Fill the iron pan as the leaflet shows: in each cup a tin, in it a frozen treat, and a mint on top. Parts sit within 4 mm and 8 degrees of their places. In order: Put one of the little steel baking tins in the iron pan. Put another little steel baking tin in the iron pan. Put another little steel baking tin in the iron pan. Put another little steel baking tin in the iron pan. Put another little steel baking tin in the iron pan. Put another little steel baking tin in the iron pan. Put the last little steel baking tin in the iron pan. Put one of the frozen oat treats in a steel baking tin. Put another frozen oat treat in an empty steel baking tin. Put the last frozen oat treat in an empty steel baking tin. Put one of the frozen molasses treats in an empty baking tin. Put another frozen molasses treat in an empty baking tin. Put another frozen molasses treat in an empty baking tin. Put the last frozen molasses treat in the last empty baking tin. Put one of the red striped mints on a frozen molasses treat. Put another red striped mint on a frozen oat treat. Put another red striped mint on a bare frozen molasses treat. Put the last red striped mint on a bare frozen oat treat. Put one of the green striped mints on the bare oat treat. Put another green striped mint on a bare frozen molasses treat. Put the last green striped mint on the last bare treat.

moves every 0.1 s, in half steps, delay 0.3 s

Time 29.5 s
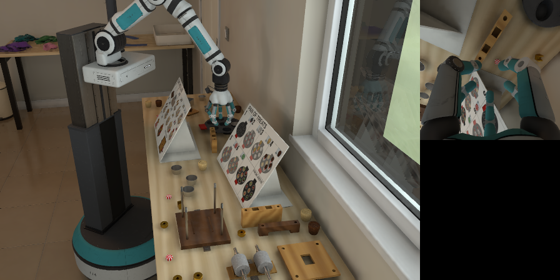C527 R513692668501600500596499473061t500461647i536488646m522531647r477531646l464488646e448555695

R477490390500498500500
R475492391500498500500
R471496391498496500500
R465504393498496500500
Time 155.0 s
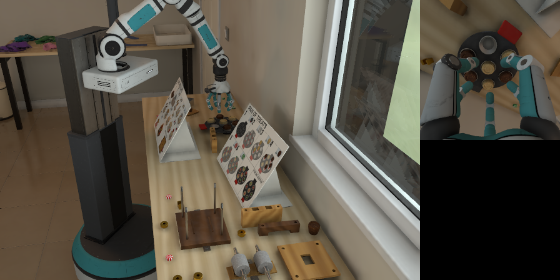C527 R515701733500600500515499599077t500453647i544486647m527537647r473537647l456486647e456556716

R498456394
R498458394
R498458394
R498460394
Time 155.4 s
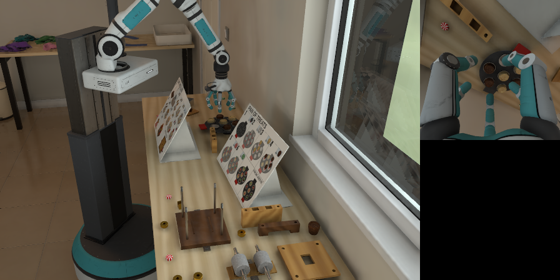C527 R515691711500600501515499599083t500451647i547485647m529540647r471540647l453485647e452548703

R498460394
R498460394
R500460394
R500462392
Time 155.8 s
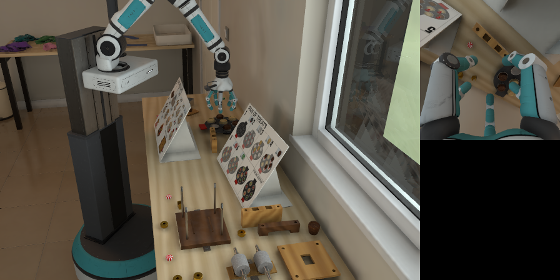C527 R515683688500600501515499599083t500451647i547485647m529540647r471540647l453485647e447544693

R500462394
R500464400
R499470417
R497480443
